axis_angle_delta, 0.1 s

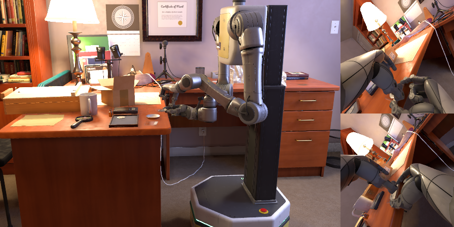R 414 -9 767, 99 11 1, 11 -99 -7, 32, tips 13 17 134, 18 83 135, 7 48 68, -11 46 60. L 414 -36 800, 29 -33 -90, -60 67 -44, 28, tips 15 -20 123, 17 -81 123, 7 -47 80, -11 -44 71. Camera 516 1695 1186, -7 -97 -25, -100 7 0

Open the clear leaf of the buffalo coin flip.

right position: 0.0 -0.2 -0.5; rotation: -0.88 0.45 -0.18 1.0; gripper: 1.7; thumb: 0.2 3.0 -0.7; index: 0.1 -2.7 -0.7; middle: 0.0 0.0 0.0; ring: 0.0 0.0 0.0
left position: 0.1 0.0 -0.1; rotation: 0.70 0.71 0.07 0.1; gripper: 2.8; thumb: 0.0 0.0 0.0; index: 0.0 0.0 0.0; middle: 0.0 0.0 -0.1; ring: 0.0 0.0 0.0
